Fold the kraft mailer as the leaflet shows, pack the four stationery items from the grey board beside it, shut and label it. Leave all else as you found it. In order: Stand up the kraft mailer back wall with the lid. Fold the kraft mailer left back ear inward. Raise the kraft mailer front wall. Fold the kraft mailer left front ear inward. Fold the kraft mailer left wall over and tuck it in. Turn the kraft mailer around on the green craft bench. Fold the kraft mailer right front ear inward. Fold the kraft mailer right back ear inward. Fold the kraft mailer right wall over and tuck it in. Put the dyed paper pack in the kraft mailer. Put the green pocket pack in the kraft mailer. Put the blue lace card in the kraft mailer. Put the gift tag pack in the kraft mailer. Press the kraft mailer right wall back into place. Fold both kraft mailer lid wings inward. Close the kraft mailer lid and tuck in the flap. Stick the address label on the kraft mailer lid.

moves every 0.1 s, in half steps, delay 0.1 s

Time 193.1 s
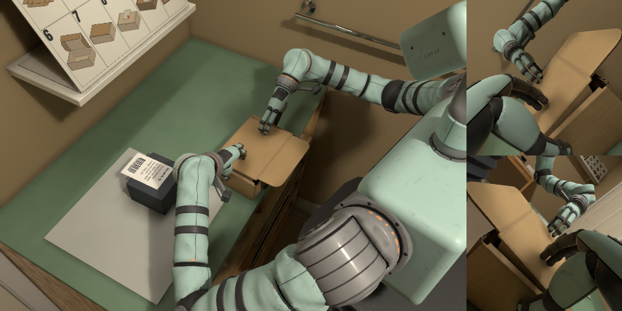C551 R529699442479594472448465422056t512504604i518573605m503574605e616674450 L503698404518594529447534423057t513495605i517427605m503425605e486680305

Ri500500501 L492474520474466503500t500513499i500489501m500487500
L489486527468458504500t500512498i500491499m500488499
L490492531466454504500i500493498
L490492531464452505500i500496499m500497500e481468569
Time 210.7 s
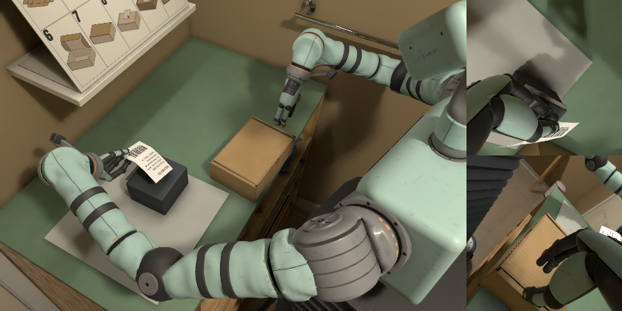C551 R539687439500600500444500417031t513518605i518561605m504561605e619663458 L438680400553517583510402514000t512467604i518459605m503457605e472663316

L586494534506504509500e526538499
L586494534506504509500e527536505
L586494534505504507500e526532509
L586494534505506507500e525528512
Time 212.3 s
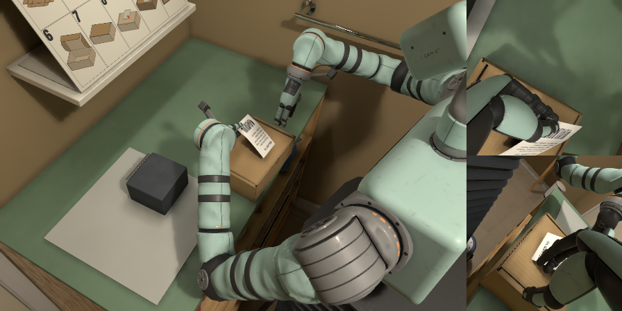C551 R539687439500600500444500417031t513518605i518561605m504561605e619663458 L505686427557519580536407497000t512467604i518459605m503457605e497687325

L502516498
hold
hold
hold
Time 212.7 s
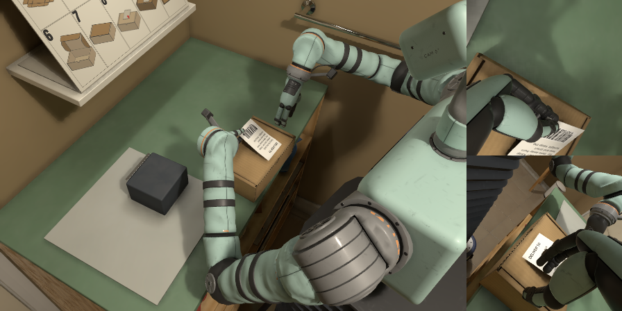C551 R539687439500600500444500417031t513518605i518561605m504561605e619663458 L506691428557519580536407497000t512467604i518459605m503457605e500689324

hold
hold
L500498498
hold
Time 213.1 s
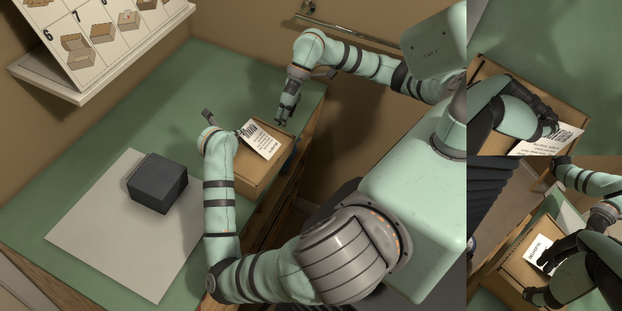C551 R539687439500600500444500417031t513518605i518561605m504561605e619663458 L506690428557519580536407497000t512467604i518459605m503457605e500689324

hold
hold
R480508459 L503496495502502500500
R459518422 L505496495
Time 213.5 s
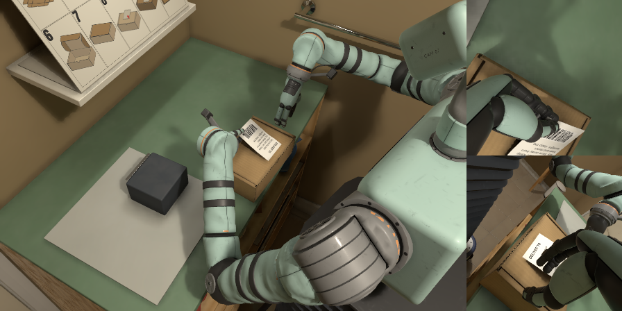C551 R538687438500600500444500417031t513517605i518561605m504561605e619663458 L506691428557519580536407497000t512467604i518459605m503457605e500689324

R453522413500502500500 L505498493500504500500
R459524422 L505498493
R476528452
R493530483
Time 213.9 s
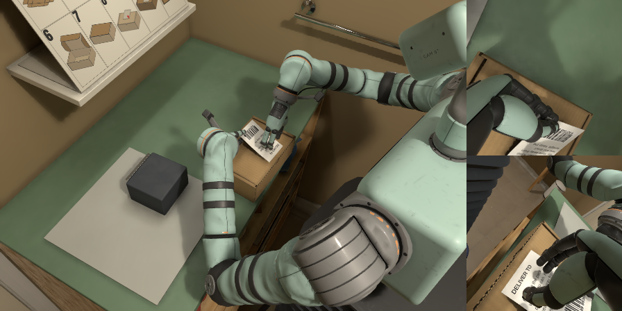C551 R529693422500600500443500417031t513517605i518561605m504561605e609669453 L507691427559519578535407496000t512467604i518459605m503457605e500689324

R502524498
R502514500
R502510500
R502512500 Lt501491497i499505498m501503499
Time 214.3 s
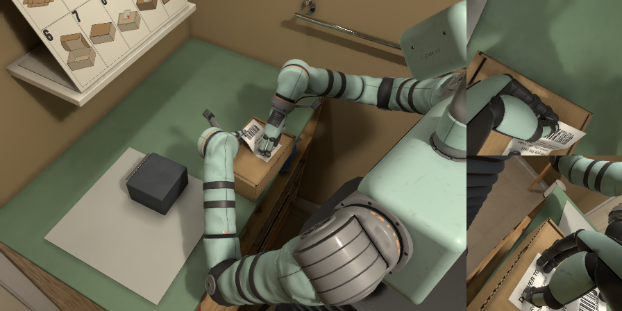C551 R528698421500600500443500418031t513518604i518561605m504561605e609672450 L507691427559519578536407496000t512467604i518460605m503457605e500689324

Lt500497499i500502499m500501499
L500498498t500501500i500499500m500499500
Rm499501501 Lt500501500i500498501
Lt500501500i500497501m500498500
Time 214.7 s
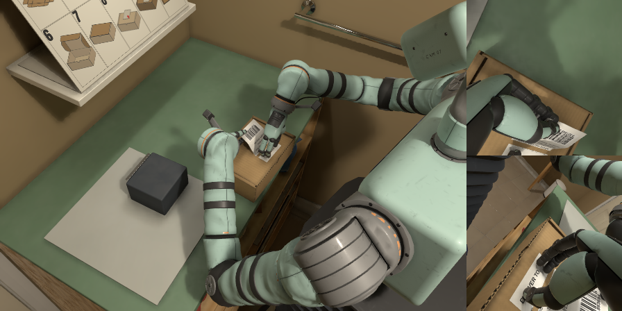C551 R528698421500600500443500418031t512517604i517561605m504560605e609672450 L507691427559519578536407496000t512469605i518460605m503456605e500689324

Lt500502500i500496501m500497500
Rm500502501 Lt501505500i500491501m500494500
Rt501501500i501500500 Lt501505500i500485500m500493500
Lt501503499i500486498
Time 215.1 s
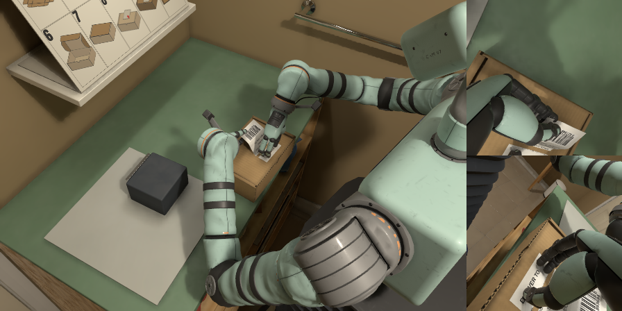C551 R528698421500600500443500418031t512517604i517561605m503560605e609672450 L507691427559519578536407496003t512471605i517458605m503453605e500689323

Lt501500500i500487497
Lt500499500i501491497
Li501497499
Li500505501
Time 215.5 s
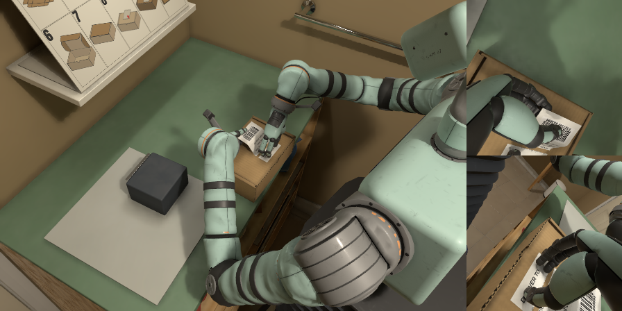C551 R528698421499600500443500418031t512518604i518561605m504561605e609672450 L508691427559519578536407496017t513474604i518441603m503448605e500689324

Rt502500501 Li500507502m501500500
hold
Ri499500500
hold
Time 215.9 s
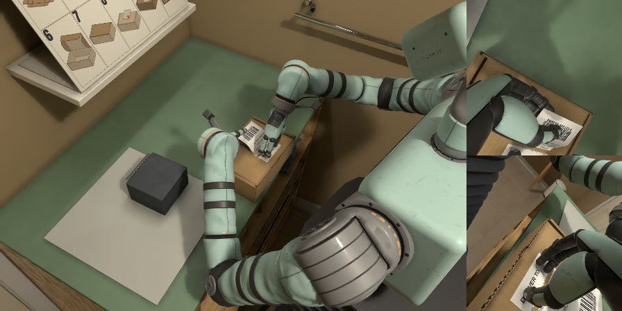C551 R528698421499600500443500418030t512518605i518561605m504561605e609672450 L507691427559519578536407496014t513473604i518446605m504448605e500689324

hold
L500500500
hold
L500500500m499500500
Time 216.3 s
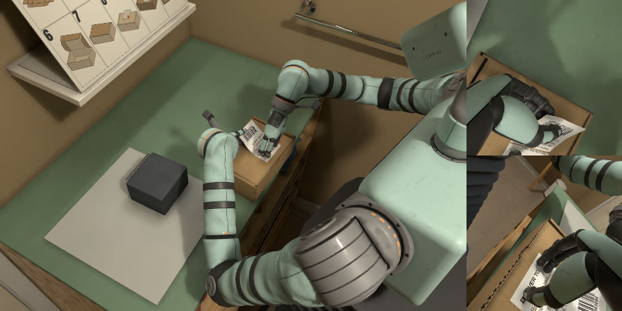C551 R528698421500600501443500418030t512518605i517561605m504561605e609672450 L507691427559519578536407496013t513473604i518447605m504449605e500689323

Rm499502502 L491500504m499499500
Rt503500500 L481498506
L474498505
L472494501m500497501
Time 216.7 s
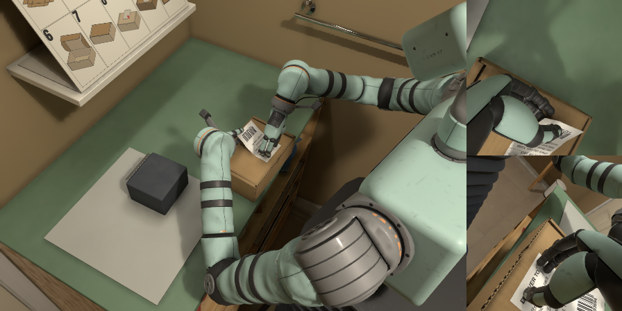C551 R528698421499600500444500417030t512518605i517561605m503561605e609672450 L505691428559519578536407496012t513473604i518447605m503450605e499688324

Rt503500500 L462484485
L453474466t500503500i500498500m500495500
L460468449t500509500i500492500m500491500
R500508500 L473468436t500514500i500487500m500487500e480494451
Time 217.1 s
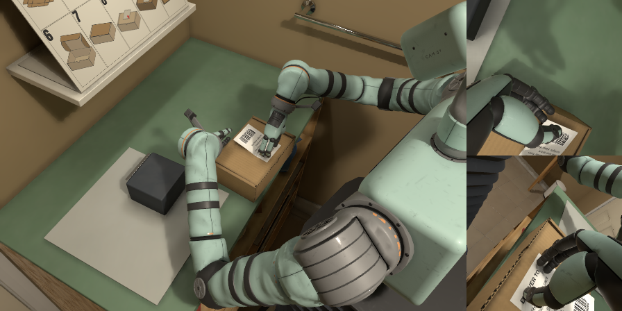C551 R528698421499600500444500417031t512517605i517561605m503560605e609672450 L496687423559519579536407496016t512475604i518446605m503445605e494686321

R500502500m500503501 L491470422t500517500i500483500m500485500e488498437
R498494502 L505470411t500515500i500486500m500487500e491496422
R496486503m500504501 L511470406e494492416
R496480503t499500500m500502501 L511472410e497488419
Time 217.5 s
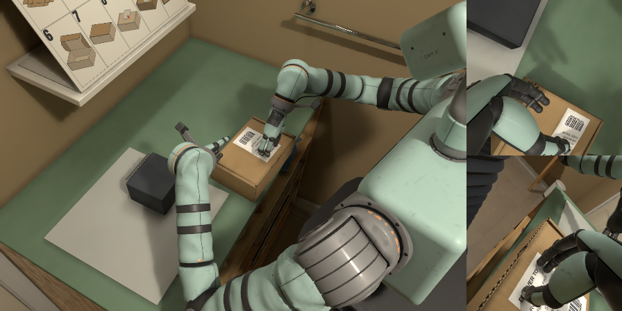C551 R528697421500600500443500418032t515517605i517561605m503562606e609672451 L494681405558519579536407496052t512493605i518428605m503428605e491685307

R500484500t498500500m500499499 L509482443e499492451
Rm500498499 L506492480
Rm500498499
hold
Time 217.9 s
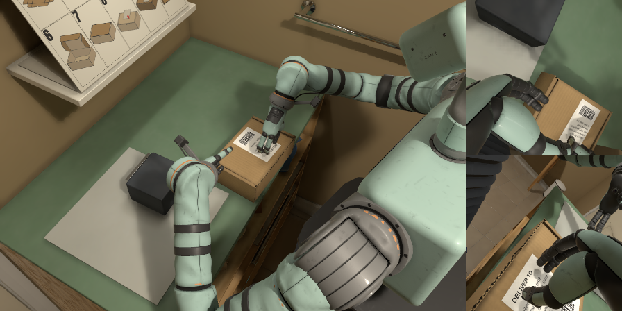C551 R527695421500600500443500418032t513517605i517561605m503562605e608671451 L495678395559519579536407496057t512496605i518426605m503426605e490683296

hold
hold
hold
hold
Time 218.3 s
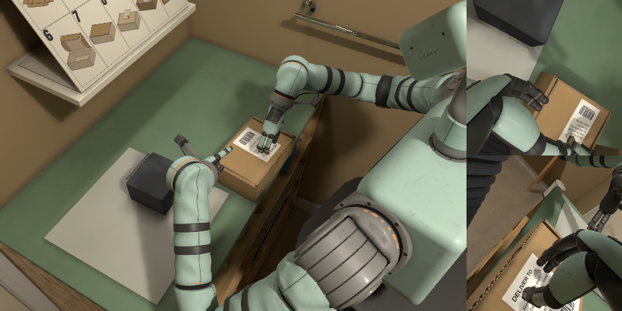C551 R527695422500600500443500418031t513517605i517561605m503562605e608671451 L495678396559519578536407496057t512496605i518426605m503426605e490683296

hold
R473496519
R451494534
R464502523
R485512509
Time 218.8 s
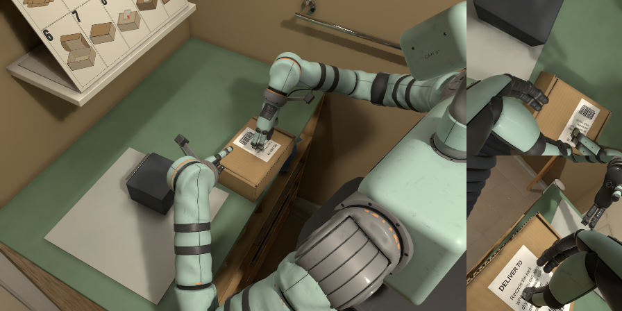C551 R523695424500600500443500418031t513517605i517561605m503561605e603668452 L495678396559519578536407496057t512496605i518426605m503426605e490683296

R498516502
R502516502
R502510500
hold
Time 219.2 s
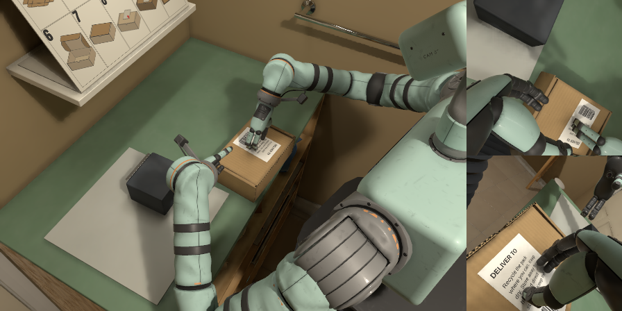C551 R520698427500600500443500418031t513517605i517561605m503561605e601669451 L495678395559519578536407496057t512496605i518426605m503426605e490683296

hold
Rt500501500i501500500
hold
R500508502 L502498500
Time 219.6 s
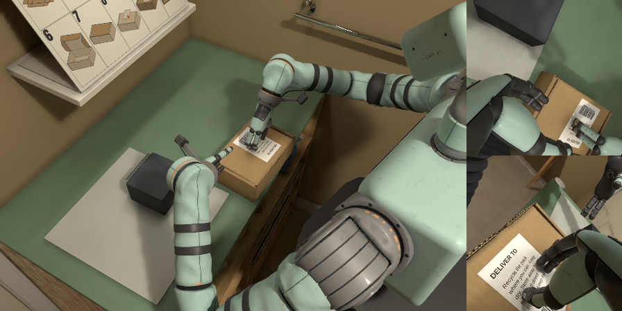C551 R520698427500600500443500418031t513517604i518561605m503561605e601669451 L495678395559519578536407496057t512496605i518426605m503426605e490683296

R500500502m500500501
R499492504
R497484505t499502500
R493480505t500501500
R475482517t500499500
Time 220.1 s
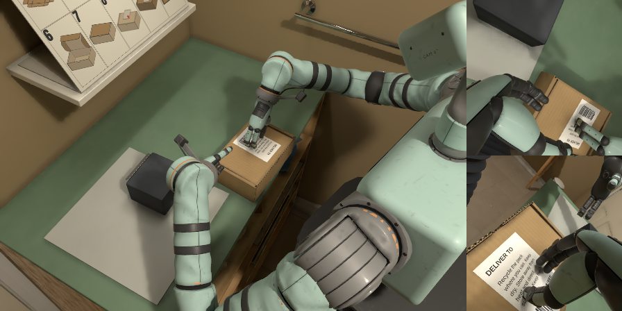C551 R518696428500600500443500418030t513518604i518561605m503561606e601668452 L495678396559519578535407496057t512496605i518426605m503426605e490683296

R457490529t500499500
R467502521
R487512509
R498516502
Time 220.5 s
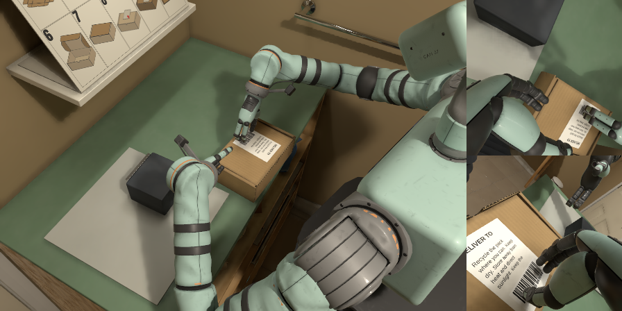C551 R512696432500600500443500418031t513518604i518561605m503561606e594664452 L495678396559519578535407496057t512496605i518426605m503426605e490683296

R500516500
R502510500
Rm500501500
hold
